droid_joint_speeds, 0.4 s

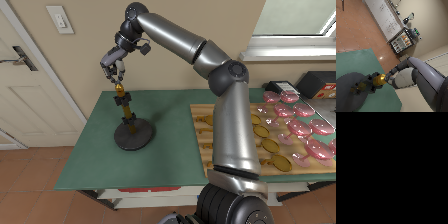R joints 126 44 72 69 -40 -81 -47, 533 -144 319, 0 4 -100, 30 95 4, 0, tips 14 34 103, 14 43 104, 5 37 55, -8 35 49. Torso joints 682. Base. Head -37 46. Camera 115 -50 576, 56 -41 -72, -60 -80 0

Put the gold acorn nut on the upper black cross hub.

[0.01, 0.01, 0.00, -0.01, 0.00, -0.02, 0.00, 1.00, -0.002, 0.003, -0.001, 0.000, 0.000, 0.000, 0.000, 0.000, 0.000, 0.000, 0.000, 0.000, 0.000, 0.000, 0.000, 0.000, 0.00, 0.00]
